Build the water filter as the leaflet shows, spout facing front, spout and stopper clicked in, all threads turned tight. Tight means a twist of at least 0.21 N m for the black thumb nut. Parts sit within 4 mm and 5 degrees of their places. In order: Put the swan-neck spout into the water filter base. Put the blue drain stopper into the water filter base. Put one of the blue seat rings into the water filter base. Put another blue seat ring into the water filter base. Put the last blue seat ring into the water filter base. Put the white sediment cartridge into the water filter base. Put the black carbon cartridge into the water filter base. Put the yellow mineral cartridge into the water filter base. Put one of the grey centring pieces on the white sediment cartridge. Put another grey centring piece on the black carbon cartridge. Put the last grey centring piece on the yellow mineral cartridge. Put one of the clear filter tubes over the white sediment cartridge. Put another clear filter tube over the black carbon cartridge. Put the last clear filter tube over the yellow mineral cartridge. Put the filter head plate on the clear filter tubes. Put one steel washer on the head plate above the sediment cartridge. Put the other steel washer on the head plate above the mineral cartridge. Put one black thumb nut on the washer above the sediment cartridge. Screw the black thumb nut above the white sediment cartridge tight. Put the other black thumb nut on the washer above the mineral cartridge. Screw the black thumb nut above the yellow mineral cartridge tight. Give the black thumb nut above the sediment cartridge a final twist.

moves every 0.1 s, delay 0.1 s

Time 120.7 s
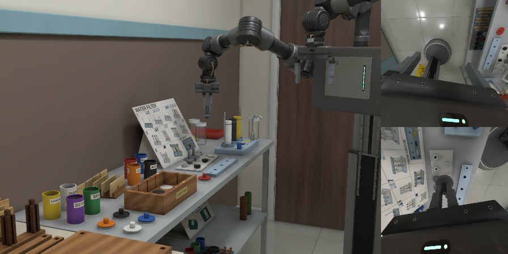C509 R524566787499600500599501489012e564478744 L613527665500600500421500561110e673443644

R529483546e500475526
R531486548
R531490549
R530496548
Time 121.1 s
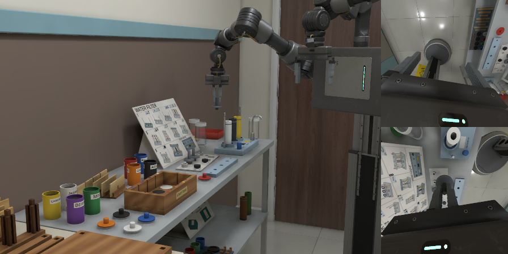C509 R536559807499600500599501489012e564468754 L613526665500600500421500561110e673443644

R529507546
R527518542500499499500
R520529531e482516530
R511535518
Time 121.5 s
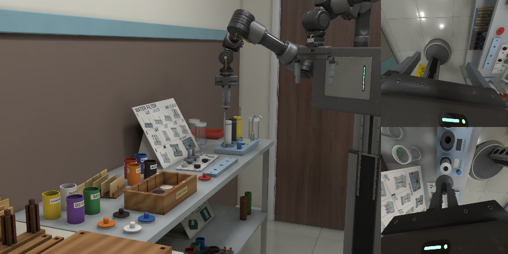C509 R548563826499600499599500490012e558469768 L613526665500600500421500561110e673443644

R505531508
R501521502
R500510499
hold
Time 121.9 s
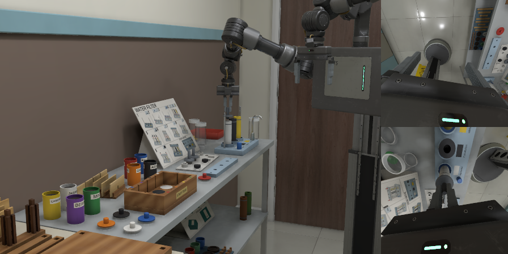C509 R550575829500600500599500490012e552477774 L613527665500600500421500561110e673443644

R501500500
hold
hold
hold
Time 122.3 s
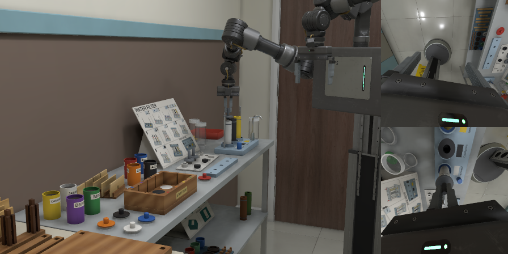C509 R550575829500600500599500490012e552478774 L613526665500600500421500561110e673443644

hold
R500501499
R500502499
R500504500
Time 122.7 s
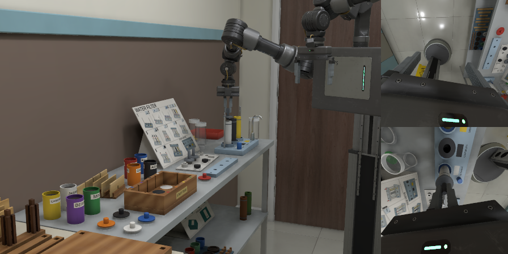C509 R550575829500600500599500490012e552478774 L613526665500600500421500561110e673443644

R500505500
R501506500
R501506500
R500506500
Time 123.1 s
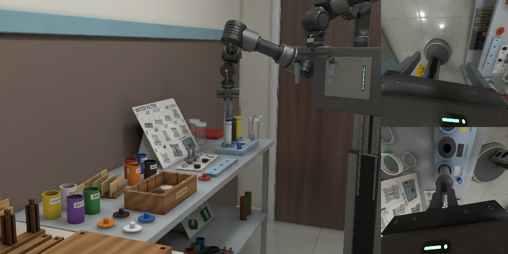C509 R550578829500600500599500490012e551480774 L613526665500600500421500561110e673443644

R500505500
R500504500
hold
hold
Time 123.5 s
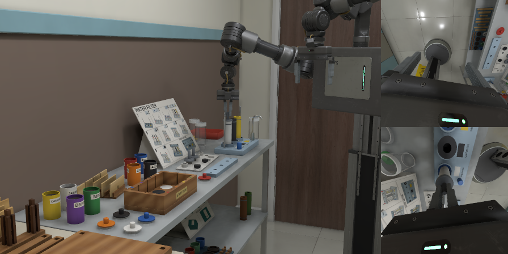C509 R550580829500600500599500490012e550482774 L613526665500600500421500561110e673443644

hold
R501500500500500500514
hold
hold
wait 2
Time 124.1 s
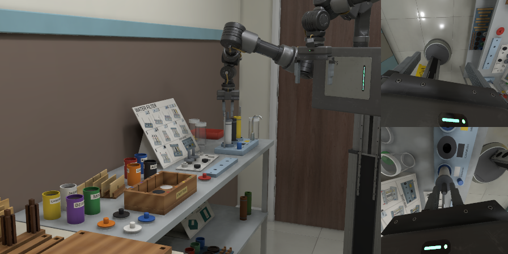C509 R550580829500600500599500490026e550482774 L613526665500600500421500561110e673443644

hold
R500493500
R499485499
R498474496
R495469491
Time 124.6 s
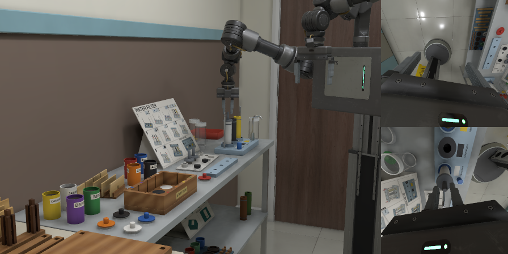C509 R550576828500600500599500490026e551480774 L613526665500600500421501561110e673443644

R485475477
R475487464e514491468
R469499457501500499500e511500466
R469508456e508507469
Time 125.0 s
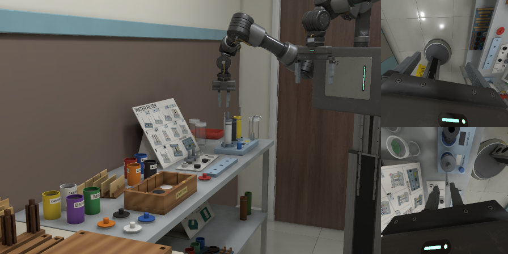C509 R542567817500600500599500490026e557473764 L613526665500600500421500561110e673443644

R469514456
R470517457
R471519459
R472521459
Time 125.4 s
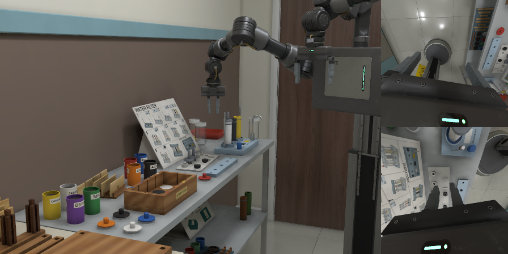C509 R529573799501600501599499490026e560478752 L613526665500600500421500561110e673443644

R472522459
R472523459
R472525460e498516493
R472526462
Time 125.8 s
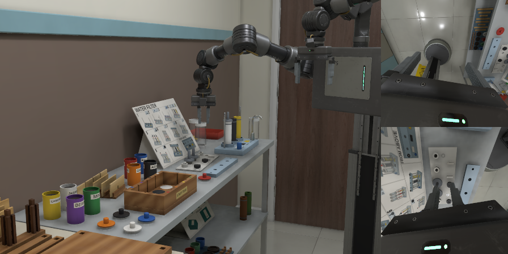C509 R517583781501600501599499490026e560486745 L613527665500600500421500561110e673443644

R473528463
R475530464
R478530469
R481528475
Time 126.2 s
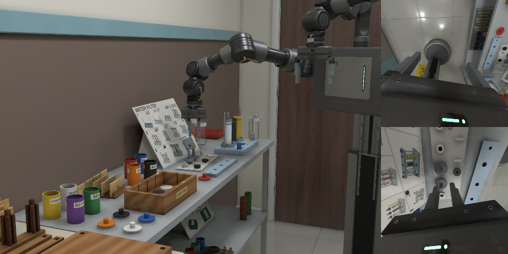C509 R506595765501600501599499490026e558495744 L613526665500600500421500561110e673443644

R488522485
R494517492
R498509498
R499503500
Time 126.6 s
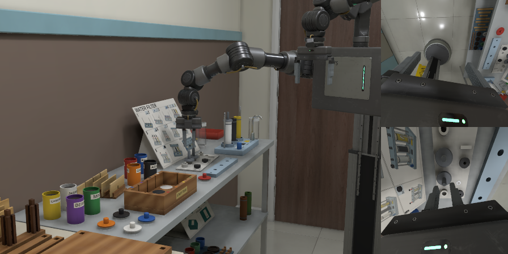C509 R502604758501600501599499490026e555504746 L613526665500600500421500561110e673443644

hold
hold
R500504500
R500508500500500501500
R500514500
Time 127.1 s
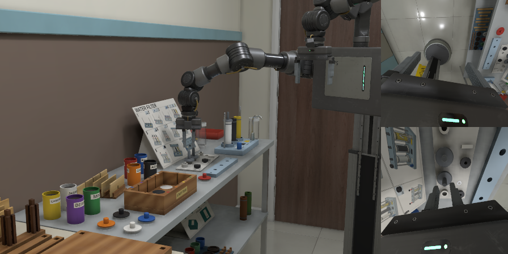C509 R501605759501600501599500490026e555505746 L613526665500600500421500561110e673443644

R500517500
R500517500
R500514501
R500508501
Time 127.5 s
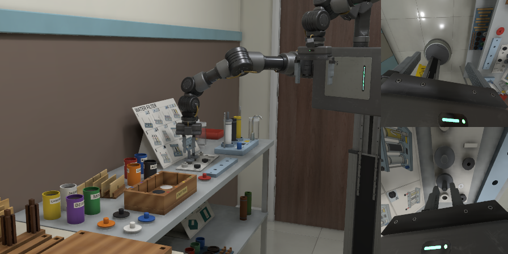C509 R501611759500600501599500490026e554510746 L613526665500600500421500561110e673443644

R501503500e501506499
Re502506497
R500500499
hold
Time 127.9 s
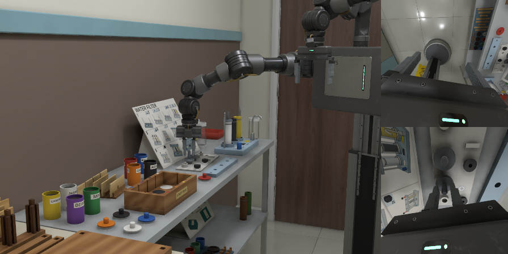C509 R501614759500600500599500490026e554513746 L613526665500600500421500561110e673443644

R500499500500500500474
hold
hold
hold
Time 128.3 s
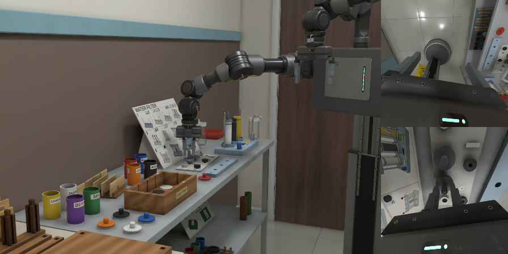C509 R501614759500600501599500490025e554513746 L613526665500600500421500561110e674444644

hold
hold
hold
hold
R500493500
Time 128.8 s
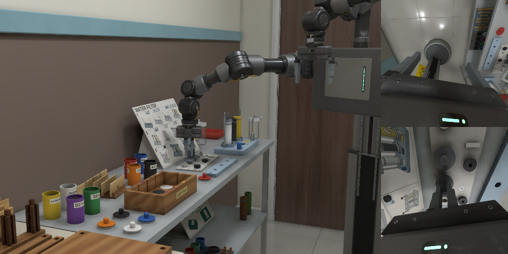C509 R501614759500600501599500490012e554513746 L613526665500600500421500561110e674444644

R500485501
R501474502
R504466505
R508459512
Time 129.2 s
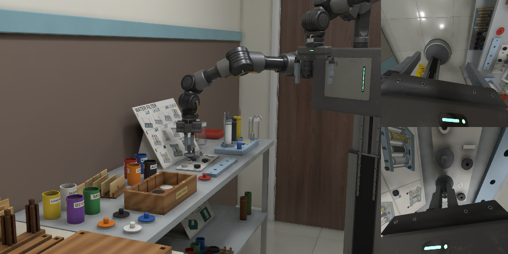C509 R502606759500600500599500490012e555509745 L613527665500600500421501561110e673444644

R513456519
R517457526
R520460531
R522465534e506471503
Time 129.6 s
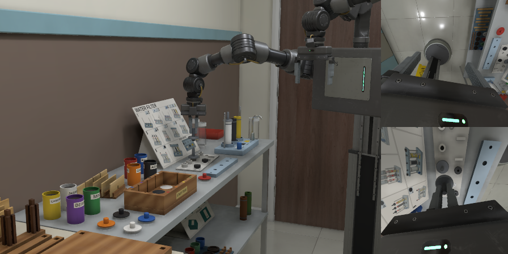C509 R507588768499600500599501490012e559496743 L613526665500600500421500561110e673444644

R524467537
R525470539
R526473539
R526476540
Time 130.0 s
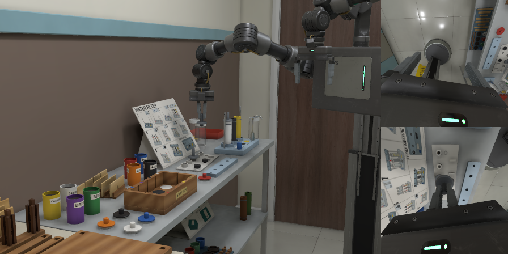C509 R517574784499600500599501490012e561484745 L613527665500600500421500561110e673443644

R527478542
R527480543e498482520
R528482544
R528484544
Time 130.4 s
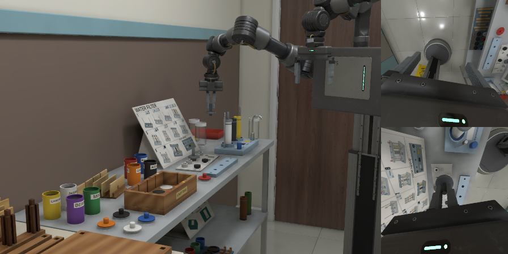C509 R529565801499600500599501490012e561477751 L613527665500600500421500561110e673443644

R528487544e497483529
R529490545e498479535
R530493545e497484536
R529498545
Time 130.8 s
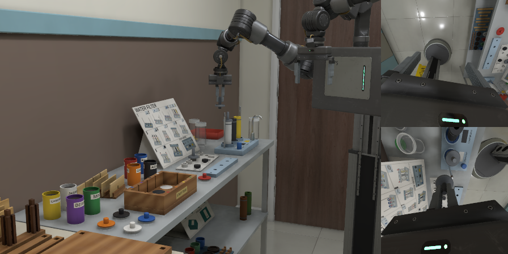C509 R541560820499600500599501490012e560469763 L613526665500600500421500561110e673443644

R529503545
R528511544
R525519540
R519526531
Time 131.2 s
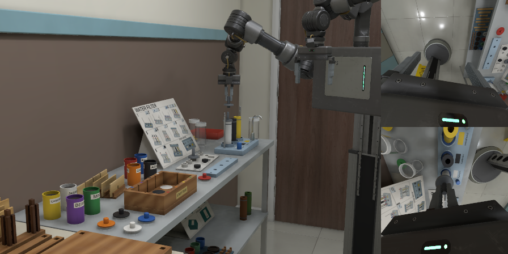C509 R553562839500600500599500490012e556469780 L613526665500600500421500561110e673443644

R513529520
R507525509
R503519503
R501509500
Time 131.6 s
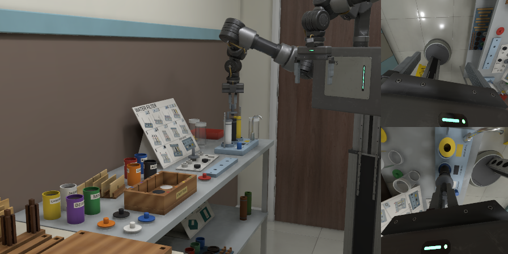C509 R557574847500600500599500490012e551477791 L613526666500600500421500561110e673443644

R501502500
hold
hold
R500500500
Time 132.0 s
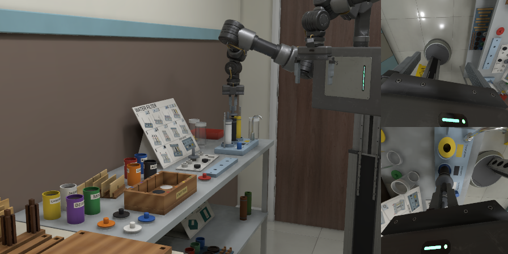C509 R558575847500600501599500490012e550478792 L613526665500600500421500561110e673443644

R500501500499500500500
R500502500
R500504500
R500505500
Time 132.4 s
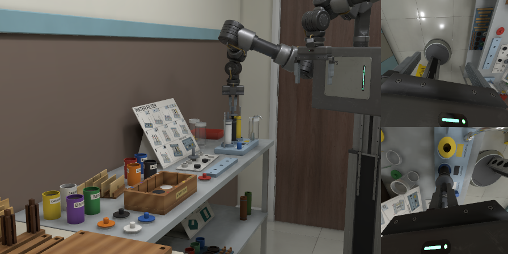C509 R558576847500600500599500490012e550479793 L613526665500600500421500561110e673443644

R500505500
R500505500
R501506500
R501506500
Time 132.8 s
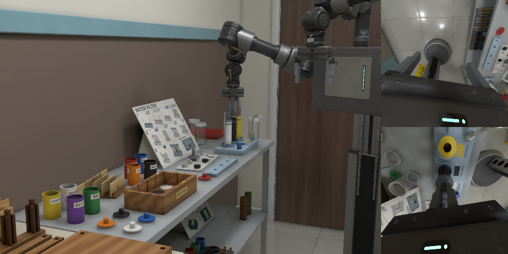C509 R558578847500600500599500490012e550480793 L613526665500600500421500561110e673443644

R500505500
hold
hold
hold
R501500500500500500514
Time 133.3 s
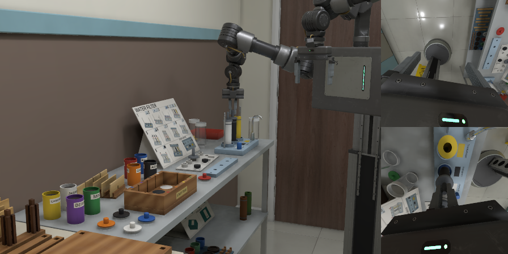C509 R558580847500600500599500490012e549482794 L613526665500600500421500561110e673443644

hold
hold
hold
R500500499
hold
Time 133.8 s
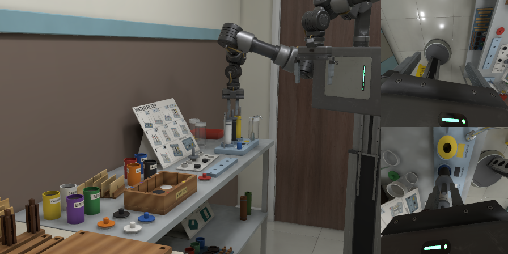C509 R558580847500600500599500490026e549482794 L613526665500600500421500561110e673443644

hold
hold
R500493500
R500485500e505487497
R499475498e508480493
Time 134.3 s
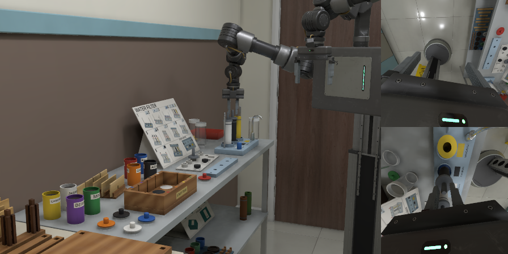C509 R558579847500600500599500490026e549481793 L613526665500600500421500561110e673443644

R496470493e510478486
R486473480
R477480466
R471491459
